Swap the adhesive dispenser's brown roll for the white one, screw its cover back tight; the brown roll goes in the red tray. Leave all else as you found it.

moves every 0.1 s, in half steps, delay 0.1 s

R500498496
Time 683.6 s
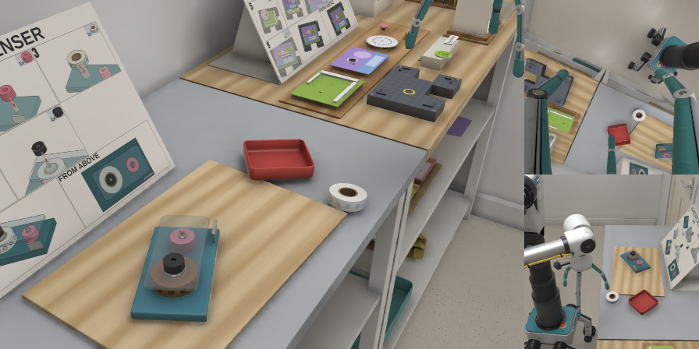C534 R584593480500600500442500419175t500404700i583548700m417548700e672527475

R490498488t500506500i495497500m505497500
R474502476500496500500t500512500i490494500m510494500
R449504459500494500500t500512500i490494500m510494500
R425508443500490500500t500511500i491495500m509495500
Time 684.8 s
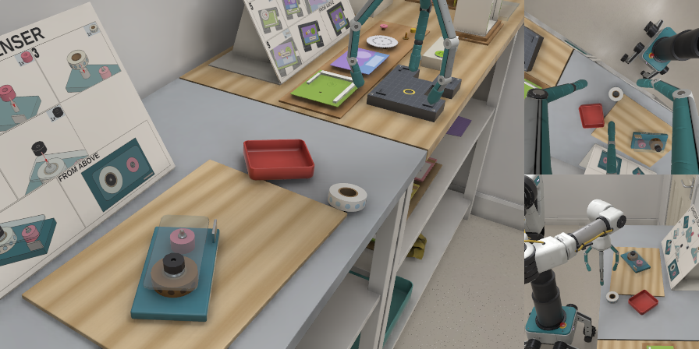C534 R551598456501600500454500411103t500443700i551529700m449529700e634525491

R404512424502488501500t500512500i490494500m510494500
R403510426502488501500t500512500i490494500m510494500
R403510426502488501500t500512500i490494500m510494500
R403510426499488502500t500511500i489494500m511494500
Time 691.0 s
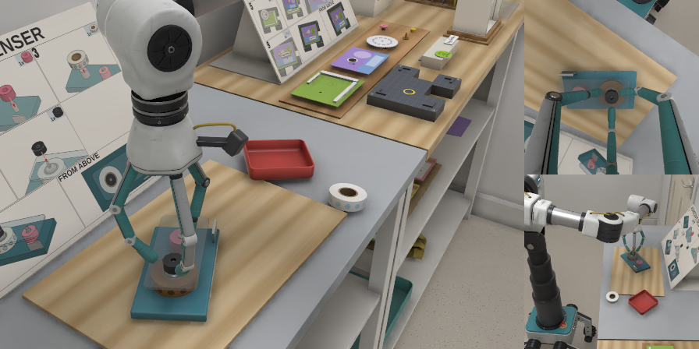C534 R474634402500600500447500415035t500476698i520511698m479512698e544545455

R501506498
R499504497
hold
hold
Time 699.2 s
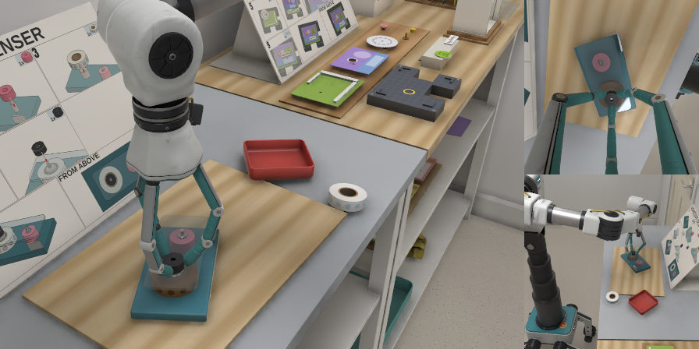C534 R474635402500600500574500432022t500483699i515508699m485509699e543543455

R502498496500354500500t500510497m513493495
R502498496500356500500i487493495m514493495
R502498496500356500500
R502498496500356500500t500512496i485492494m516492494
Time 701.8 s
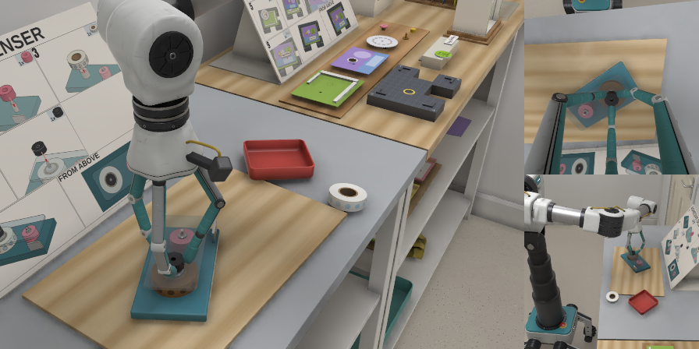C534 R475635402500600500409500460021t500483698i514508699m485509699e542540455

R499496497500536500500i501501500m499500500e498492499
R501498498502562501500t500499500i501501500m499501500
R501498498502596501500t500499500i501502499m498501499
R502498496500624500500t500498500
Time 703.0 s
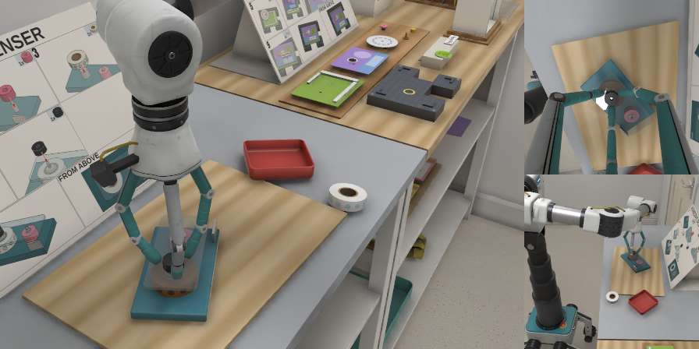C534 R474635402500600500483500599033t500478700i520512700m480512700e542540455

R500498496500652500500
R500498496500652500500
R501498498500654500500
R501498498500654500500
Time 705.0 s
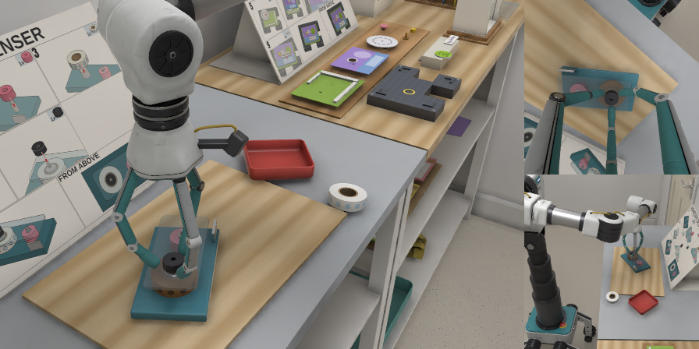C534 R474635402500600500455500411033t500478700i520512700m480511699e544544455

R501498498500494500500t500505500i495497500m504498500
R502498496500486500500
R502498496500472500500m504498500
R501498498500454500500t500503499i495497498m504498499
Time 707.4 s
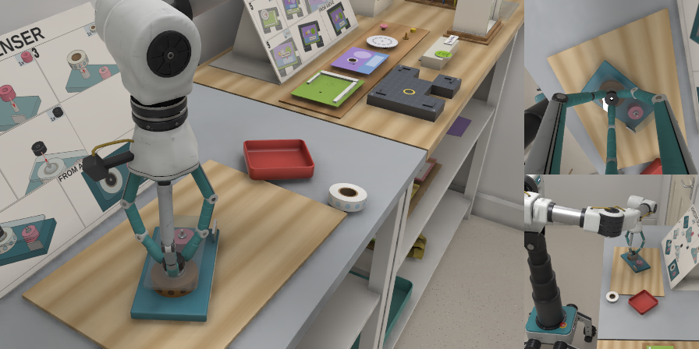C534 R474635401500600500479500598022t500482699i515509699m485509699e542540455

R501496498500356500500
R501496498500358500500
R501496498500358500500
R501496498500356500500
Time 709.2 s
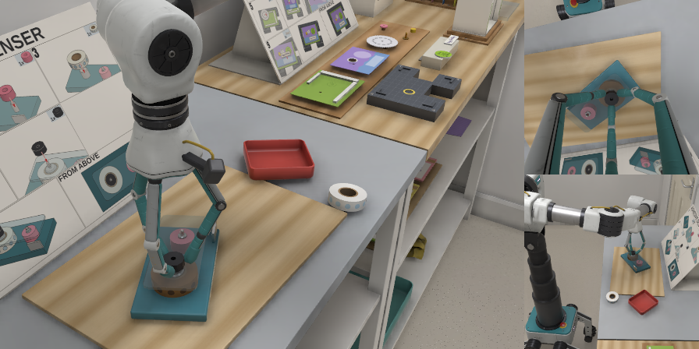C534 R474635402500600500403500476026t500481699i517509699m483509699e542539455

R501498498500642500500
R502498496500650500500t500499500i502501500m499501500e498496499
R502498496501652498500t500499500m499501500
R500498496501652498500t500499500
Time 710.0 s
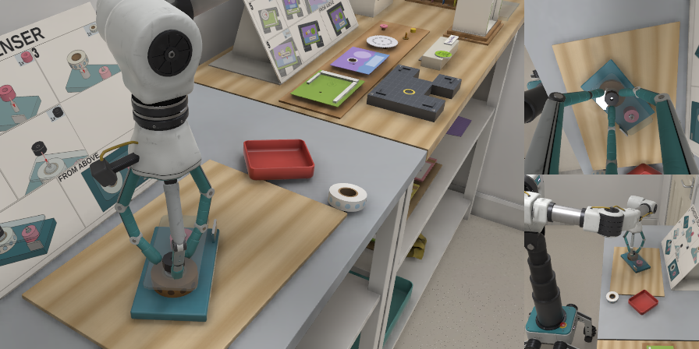C534 R474635402500600500482500598032t500477699i519511699m480511699e542539455

R500498496500652500500
R501498498500652500500
R501496498500652500500
R501498498500652500500
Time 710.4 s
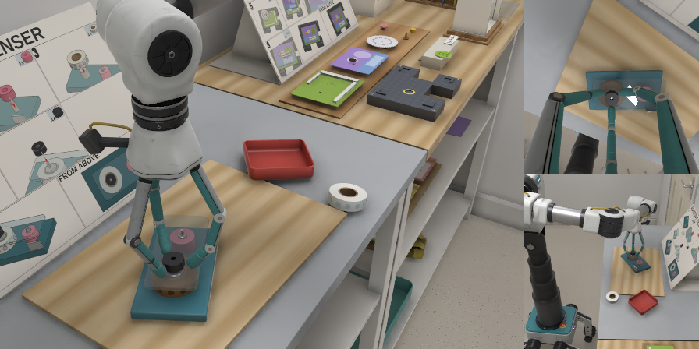C534 R474635402500600500564500577033t500477699i520511700m480511699e542540455

R502498496500652500500
R502498496500652500500
R502498496500652500500
R501498498501652498500
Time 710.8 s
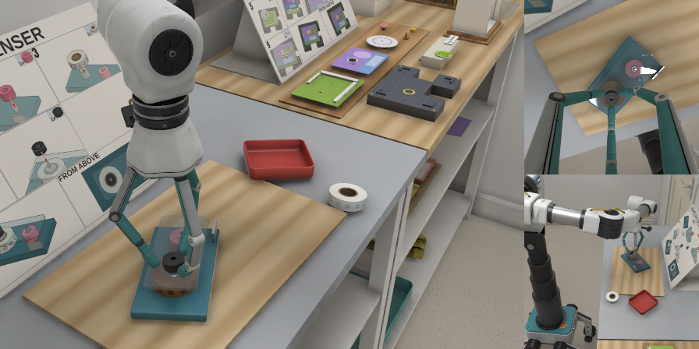C534 R474635402500600500600500500033t500477699i520511700m480511699e543541455

R501498498501652498500
R499498497501652498500
R499498497502652501500
R499498497502652501500
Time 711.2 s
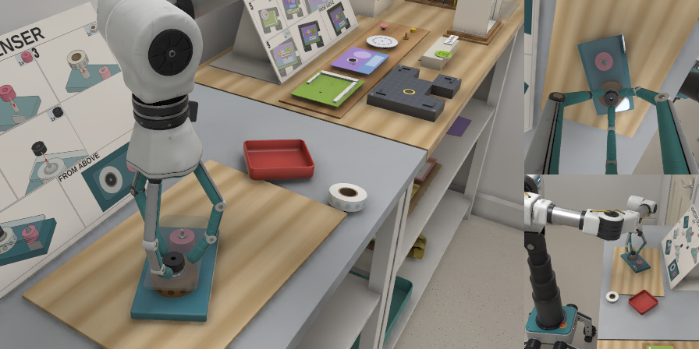C534 R475635402500600500564500423033t500477699i520511700m480511699e543543455

R501498498500652500500e500504500
R501498498500644500500
R501498498500604500500
R502498496500558500500
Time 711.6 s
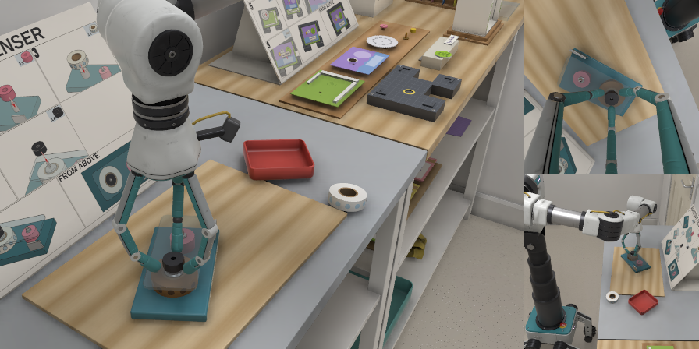C534 R474635402500600500483500401033t500477699i520511700m480511699e543543455

hold
hold
hold
hold
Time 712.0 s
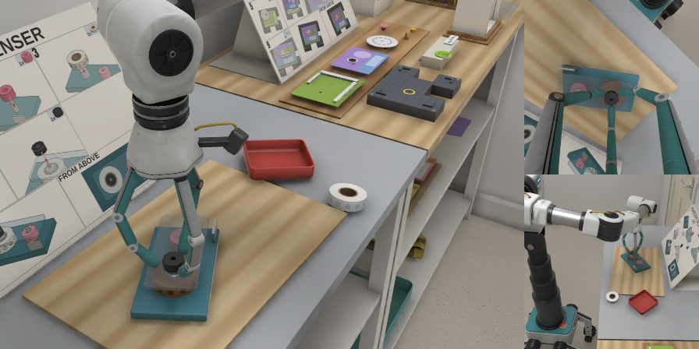C534 R474635402500600500459500409033t500477699i520511700m480511699e543544455

R499498497500494500500t500505500i495498500m504498500
R499498497500486500500
R499498497500472500500t500504500i496498500m504498500
R501498498500454500500t500502499i497498499m503499499
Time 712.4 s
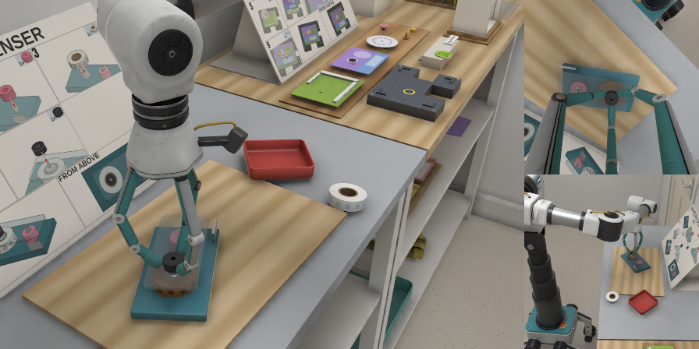C534 R474635402500600500463500407026t500481700i516510700m483509699e543544455

R501498498500418500500t500506498i492495497m507496497
R501498498502384501500t500509497i489493496m511494496
R500498496502360501500
R500498496500350500500m511496497
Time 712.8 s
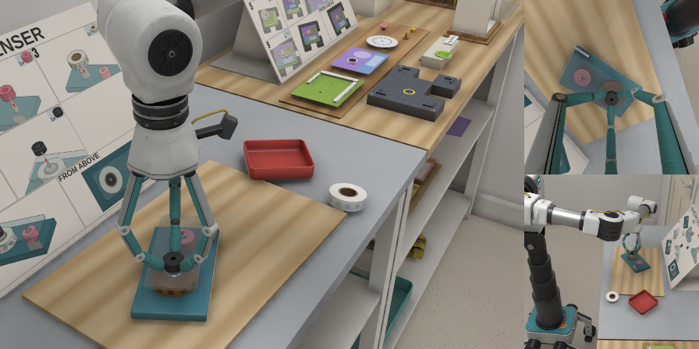C534 R474635402500600500511500401022t500482699i514510699m484508699e543543455

R500498496500346500500
R501498498500344500500m511497497
R502496496500344500500i491492496
R502498496500346500500
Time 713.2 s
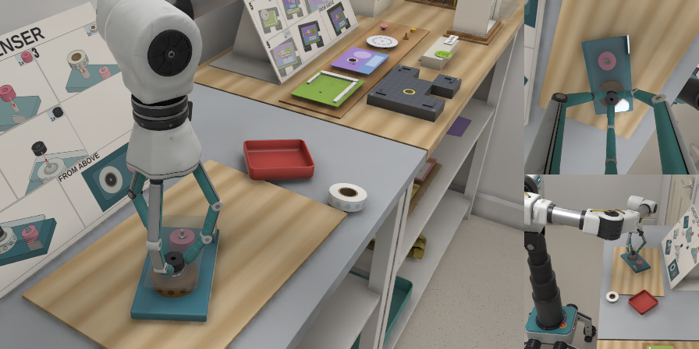C534 R474635402500600500584500445022t500482699i514509699m484508699e543542455

R502498496500346500500
R502498496500346500500
R501496498500344500500
R501496498500344500500
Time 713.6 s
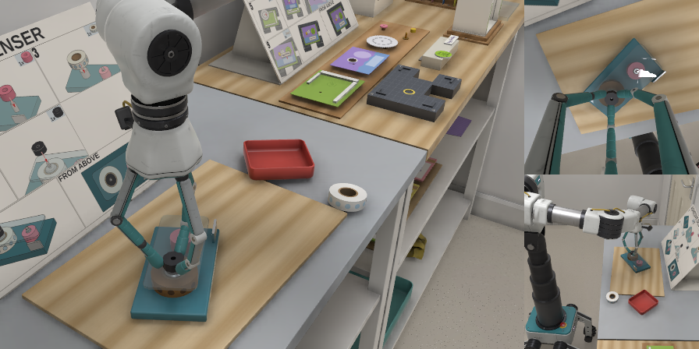C534 R474635402500600500595500531022t500482699i515509699m485508699e543541455

R501498498500346500500
R501498498500346500500
R501498498500346500500m511498497
R501496498500344500500
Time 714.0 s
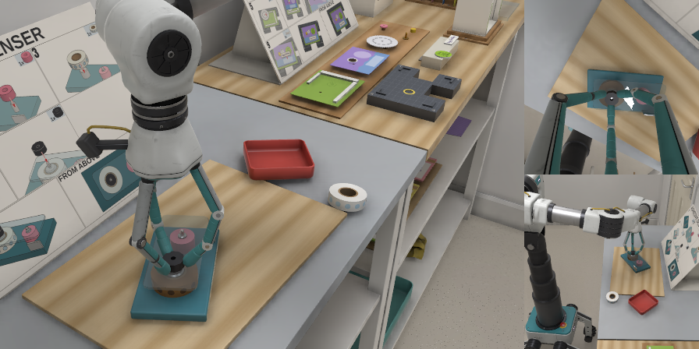C534 R474635402500600500536500593022t500482699i515509699m484508699e542541455

R501496498500344500500
R501496498500346500500
R501498498500346500500
R501498498500346500500
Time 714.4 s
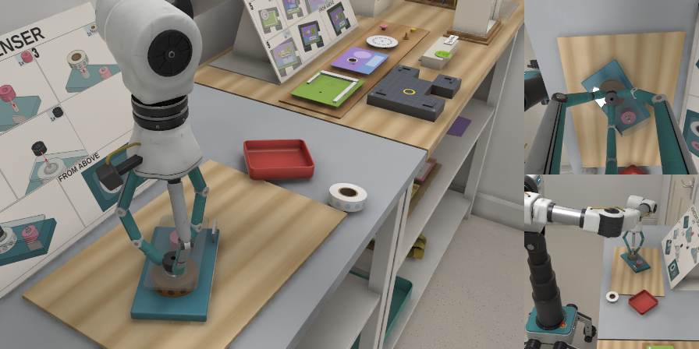C534 R474634402500600500450500587022t500482699i515509699m485508699e542540455

R501496498500344500500
R499496497500344500500
R499496497500346500500
R499498497500354500500e498492499
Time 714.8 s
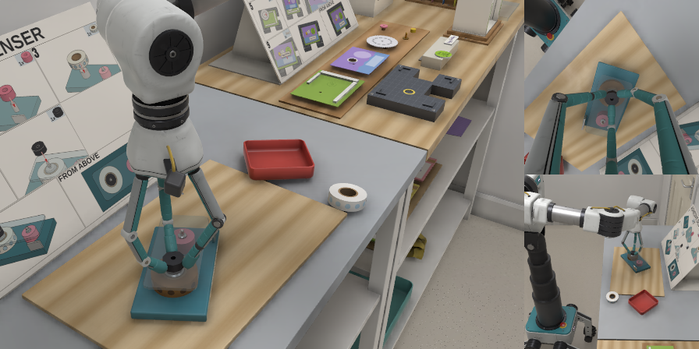C534 R474634402500600500401500515022t500482699i515509699m485509699e542540455

R500498496500394500500
hold
hold
hold
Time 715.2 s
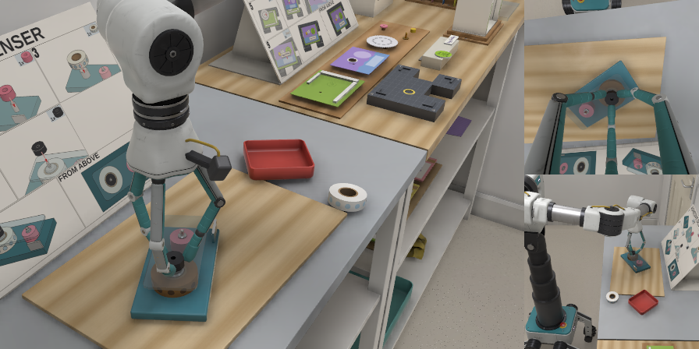C534 R474634402500600500408500460022t500482699i515509699m485508699e542538455

hold
Rt500509498i489491496m512496496
R501496498500502500500t500504499i494496498m506498498
R501498498500506500500t500500499i500501500m500500501
R501498498500522500500t500499500i501501500m499501500
R501498498500548500500t500499500i501501500m499501500
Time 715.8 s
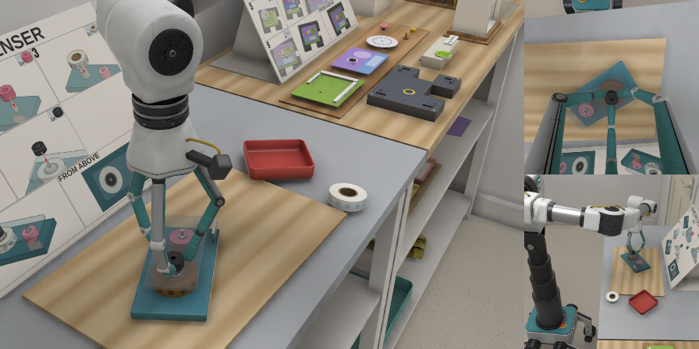C534 R474634402500600500408500460024t500481699i516509699m484509699e542538455

R499498497500580500500t500498500i502501500m498501499
R499498497500612500500
R501498498500634500500
R502498496500646500500i501501500m499501501
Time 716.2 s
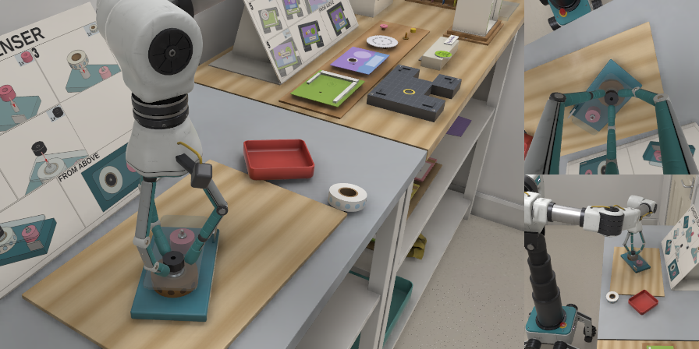C534 R474634402500600500400500498028t500479699i518510699m482510698e542539455

R502498496500650500500t500499501i501501500m499501501
R501498498500650500500i501501500m499501501
R501498498500652500500t500499500i501500500m499501500
R501498498500652500500t500499500
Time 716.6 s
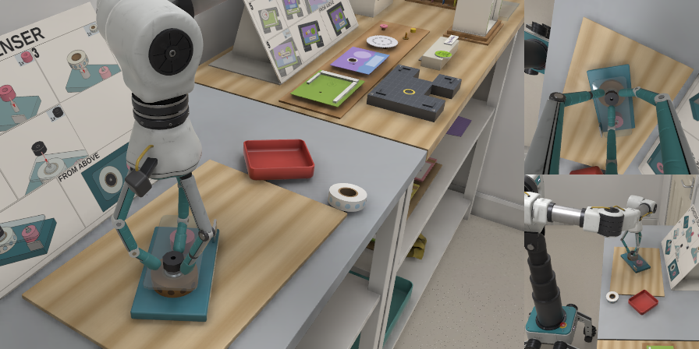C534 R474634402500600500432500574031t500478699i519511699m481511699e542539455

R501498498500652500500
R499498497500652500500
R499498497500652500500
R502498496500652500500e500500500
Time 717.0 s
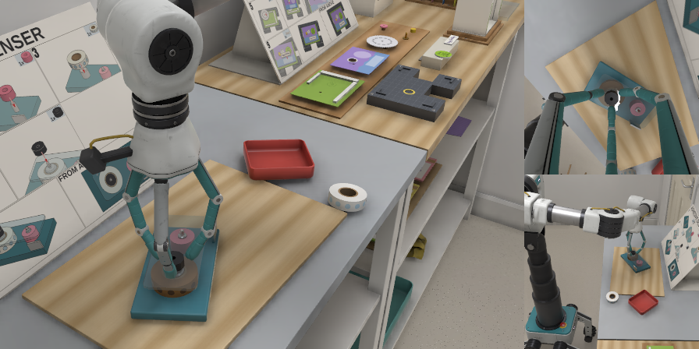C534 R474634402500600500513500599033t500477699i520511699m480512699e543540455

R502498496500650500500
R502498496500650500500
R501498498500652500500
R501500498501652498500
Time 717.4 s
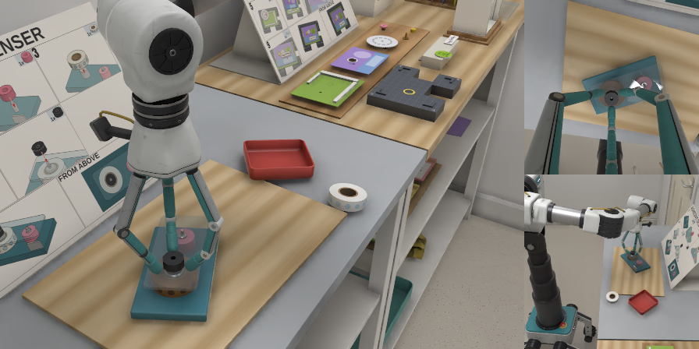C534 R474634402500600500584500554033t500477699i520511699m480512699e543540455

R501498498501652498500
R500498496501652498500
R500498496500652500500
R501498498502652501500
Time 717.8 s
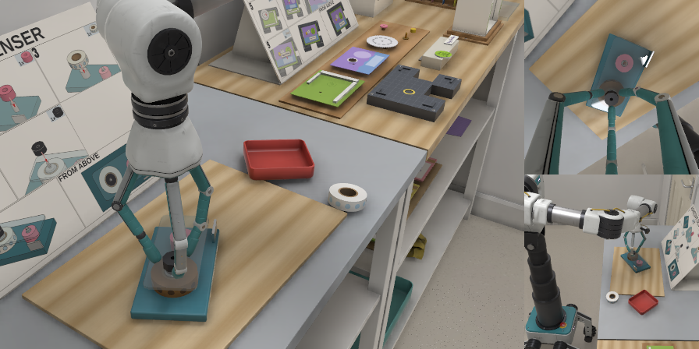C534 R474634402500600500595500470033t500477699i520511699m480512699e543541455

R501498498502652501500
R501498498500652500500
R499498497500652500500
R501498498500650500500
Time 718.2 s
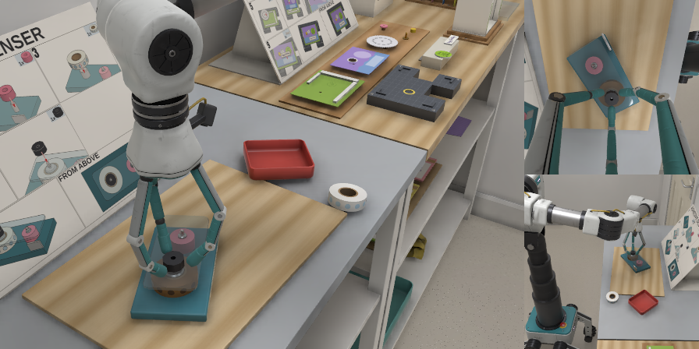C534 R474634402500600500538500407033t500477699i520511699m480512699e543543455

R501498498500624500500e500502500
R502500496500578500500
hold
R501498498500512500500
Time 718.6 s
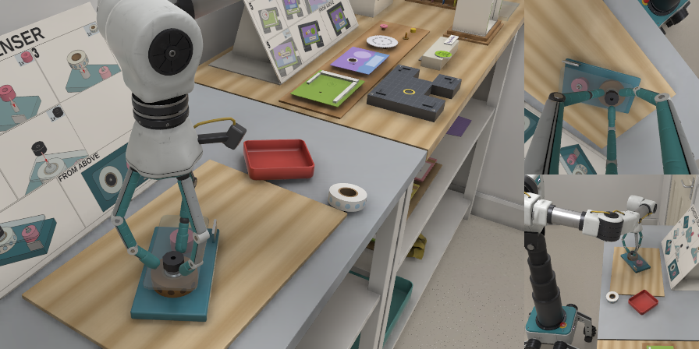C534 R474634402500600500466500406033t500477699i520511699m480512699e543543455

hold
hold
R500498496500494500500t500503500i498499500m502499500
R500498496500486500500t500505500i496498500m504498500
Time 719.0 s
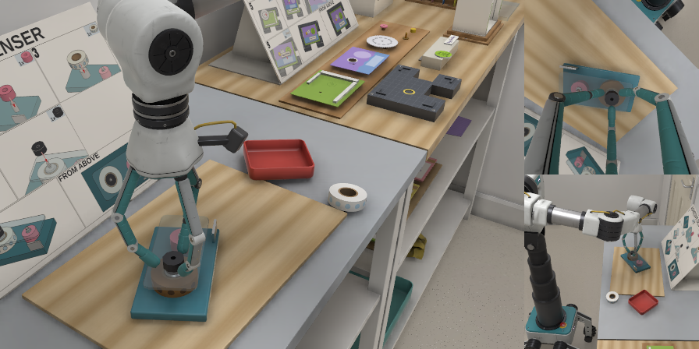C534 R474634402500600500461500408033t500477699i520511699m480512699e543543455

R500498496500472500500t500505500m504498500
R501498498500454500500t500501500i498499500m501499500
R501498498500418500500t500505498i494497498m506497498
R501498498500384500500t500507498i492495497m509496497
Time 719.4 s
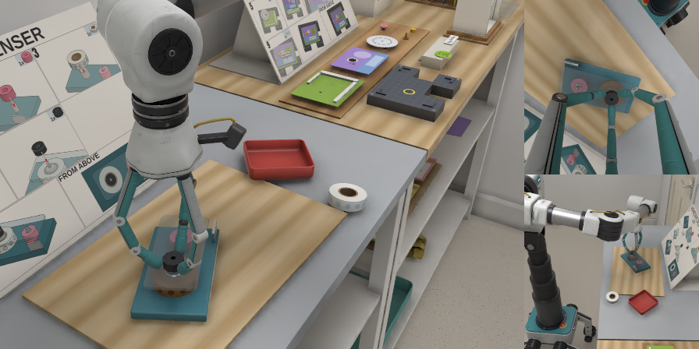C534 R474634402500600500474500403026t500481700i516510699m483510699e543543455

R501498498502362501500t500505498i494495497m508497497
R502498496502352501500t500506498i493494497m509496497
R502496496502348501500t500507498i491492497m511495497
R501496498500346500500m512495496
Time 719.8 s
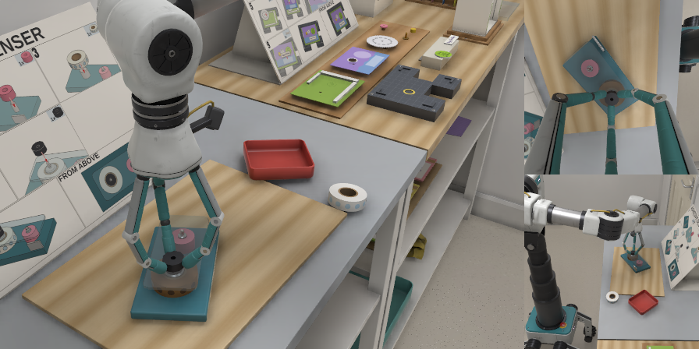C534 R474634402500600500544500410023t500483699i515510699m484508699e543542455

R501496498500346500500i491492496
R501498498500346500500t500508498i490492496
R501498498500346500500m512495496
R501496498500346500500
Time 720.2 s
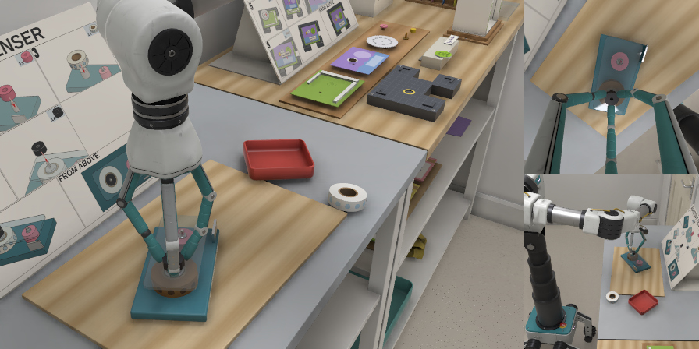C534 R474634402500600500597500477022t500483699i514509699m484508699e543541455

R501496498500346500500t500508497
R501496498500346500500m513496496
R499496497500346500500
R499496497500346500500
